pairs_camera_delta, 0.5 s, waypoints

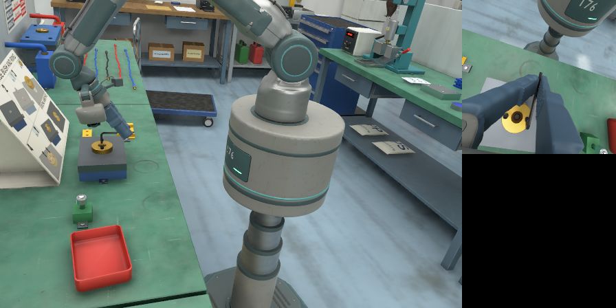R -306 -61 1098, 46 71 53, 29 44 -85, 3. Camera 620, 12 -88 -47

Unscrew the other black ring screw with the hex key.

position x=+0 y=+3 z=+0 rotation rx=+1.7 ry=+0.1 rz=+0.3 grip=-3
